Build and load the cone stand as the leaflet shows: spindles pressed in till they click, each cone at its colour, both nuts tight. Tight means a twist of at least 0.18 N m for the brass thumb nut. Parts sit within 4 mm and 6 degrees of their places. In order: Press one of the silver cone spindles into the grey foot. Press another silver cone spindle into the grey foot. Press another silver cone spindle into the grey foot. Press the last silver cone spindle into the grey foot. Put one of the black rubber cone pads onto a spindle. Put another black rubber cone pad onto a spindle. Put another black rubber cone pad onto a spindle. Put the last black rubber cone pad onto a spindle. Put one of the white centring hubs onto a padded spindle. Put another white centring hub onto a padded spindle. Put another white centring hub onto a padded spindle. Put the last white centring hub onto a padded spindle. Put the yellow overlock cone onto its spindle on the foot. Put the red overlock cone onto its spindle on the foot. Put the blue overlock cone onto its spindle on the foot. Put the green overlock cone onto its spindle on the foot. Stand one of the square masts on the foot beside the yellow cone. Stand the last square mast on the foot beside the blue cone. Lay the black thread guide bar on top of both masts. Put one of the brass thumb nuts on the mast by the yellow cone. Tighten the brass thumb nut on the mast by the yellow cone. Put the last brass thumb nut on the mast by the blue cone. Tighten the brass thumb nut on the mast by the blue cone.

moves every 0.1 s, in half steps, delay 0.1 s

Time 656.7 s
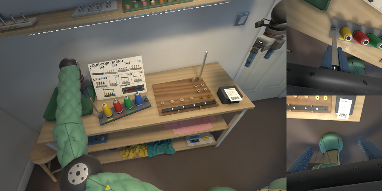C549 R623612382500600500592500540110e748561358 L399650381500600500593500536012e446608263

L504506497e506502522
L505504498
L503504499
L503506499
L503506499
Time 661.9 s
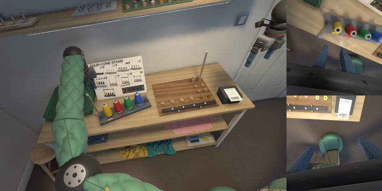C549 R623612382500600500592500540110e748561358 L416635383500600500594500533030e447601261

L604474519500506500500e511490522
L607478522500506500500e512490527
L604484523501506498500e512494532
L603486525499508497500e515492538
L604490528498508499500e520490543
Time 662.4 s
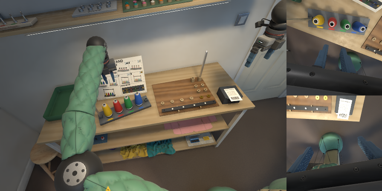C549 R624612382500600500592500540110e748561358 L442630388500600500596500528030e449598262

L604492528500506500500e520492546
L605494529500506500500e521494548
L603496529501506498500e523494554
L602500531501506498500e526494556
L599502532500506500500e528496557
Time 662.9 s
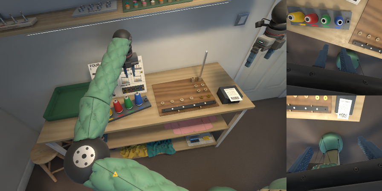C549 R624612382500600500592500540110e748561358 L473630398500600500598500521030e454594273

L599502532500506500500e531496560
L602502531501506498500e531498563
L603504532501506498500e535498565
L599504532500506500500e539496565
L601506533500506500500e542500569
